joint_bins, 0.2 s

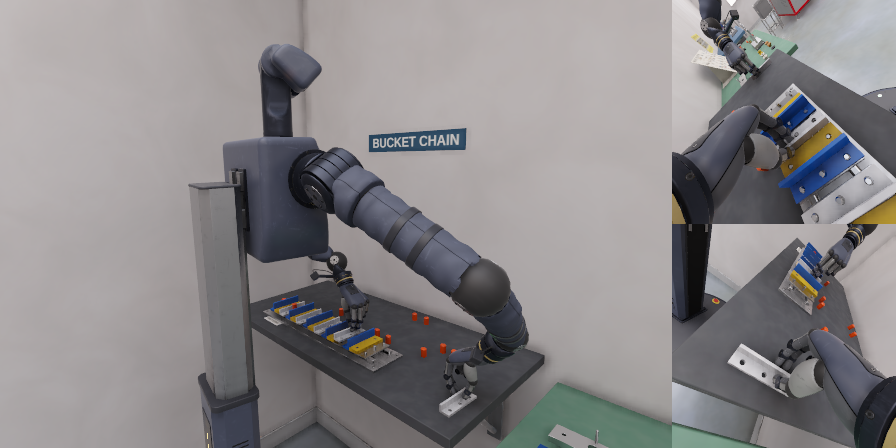R joints 33 55 -72 79 113 -53 -102, 388 -281 24, 0 4 -100, -13 99 5, 13, tips 15 32 124, 24 60 125, 7 61 125, -10 40 66, -22 40 59. L joints 32 51 -78 106 74 -36 -47, 331 118 58, 0 -4 -100, -3 100 -4, 0, tips 16 -38 125, 25 -55 125, 8 -52 125, -10 -43 56, -22 -41 51. Torso joints 914. Base. Camera -322 -890 617, 50 85 -18, 86 -51 -2

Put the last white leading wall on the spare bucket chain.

128 127 128 127 128 128 127 17 128 130 128 128 125 128 128 125 128 128 128 128 128 128 128 127 127 128 125 129 129 125 0 128 128 128 128 128 128 128 128 128 128 128 128 128 128 128 128 128 128 128
